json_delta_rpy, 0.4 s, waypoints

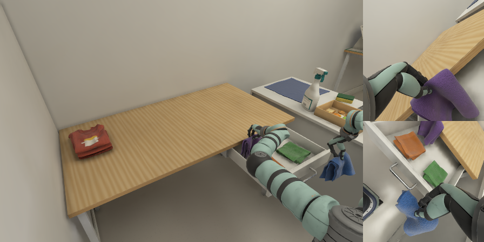R 369 -291 825, -47 0 -88, 88 0 -47, 4, tips 11 25 105, 18 41 105, 3 42 107. L 696 -89 816, 37 -4 -93, -93 0 -37, 4, tips 13 -28 105, 18 -44 106, 2 -45 108. Base. Camera 73 661 1523, 74 -39 -55, -48 -87 -4

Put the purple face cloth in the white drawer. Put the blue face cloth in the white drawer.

{"right": {"position": {"x": 150.7, "y": 1.0, "z": -53.7}, "rotation": {"roll": 0.3, "pitch": -4.0, "yaw": -0.4}, "grip": 0.00, "thumb": {"thumb_x": 6.1, "thumb_y": 40.0, "thumb_z": -20.3}, "index": {"index_x": -2.7, "index_y": -22.7, "index_z": -13.5}, "middle": {"middle_x": 1.9, "middle_y": -15.5, "middle_z": -8.9}}, "left": {"position": {"x": -107.0, "y": 2.0, "z": -43.0}, "rotation": {"roll": 0.1, "pitch": 3.4, "yaw": 0.4}, "grip": 0.00, "thumb": {"thumb_x": 4.7, "thumb_y": -38.0, "thumb_z": -20.8}, "index": {"index_x": -3.5, "index_y": 25.7, "index_z": -14.5}, "middle": {"middle_x": 2.9, "middle_y": 18.4, "middle_z": -11.1}}, "base": {"forward": -0.2, "left": -0.2, "turn_left": 0.0}}
